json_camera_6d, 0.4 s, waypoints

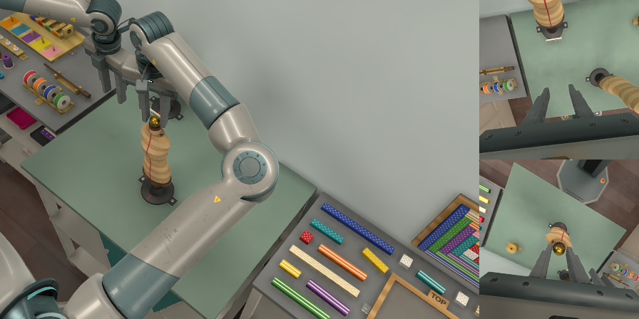R -204 -99 1102, -13 57 81, -95 -31 6, 35. L -345 -183 1260, -13 57 81, 79 55 -26, 47. Base. Camera 1199, 13 -57 -81
{"right": {"position": [-0.204, -0.099, 1.102], "rotation": [-0.285, 0.763, -0.580, -0.950, -0.307, 0.064], "gripper": 0.035}, "left": {"position": [-0.345, -0.183, 1.260], "rotation": [0.594, -0.609, 0.526, 0.795, 0.546, -0.265], "gripper": 0.047}, "base": [0.000, 0.000, 0.000]}

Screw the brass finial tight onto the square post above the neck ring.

{"right": {"position": [-0.205, -0.099, 1.101], "rotation": [-0.181, 0.790, -0.585, -0.975, -0.222, 0.002], "gripper": 0.020}, "left": {"position": [-0.345, -0.183, 1.260], "rotation": [0.582, -0.617, 0.530, 0.803, 0.541, -0.252], "gripper": 0.047}, "base": [-0.001, 0.000, 0.000]}
